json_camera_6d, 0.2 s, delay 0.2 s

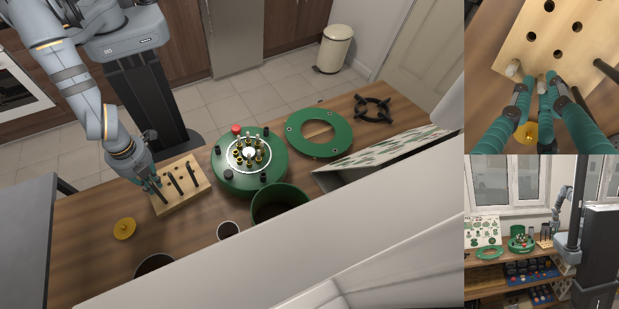R -251 101 722, 9 57 82, 96 -27 9, 21. Base. Camera 687, -9 -57 -82
{"arm": {"position": [-0.251, 0.101, 0.722], "rotation": [-0.274, -0.773, 0.572, 0.958, -0.274, 0.089], "gripper": 0.021}, "base": [0.000, 0.000, 0.000]}

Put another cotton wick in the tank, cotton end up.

{"arm": {"position": [-0.251, 0.100, 0.722], "rotation": [-0.273, -0.772, 0.574, 0.958, -0.274, 0.088], "gripper": 0.008}, "base": [0.000, 0.000, 0.000]}
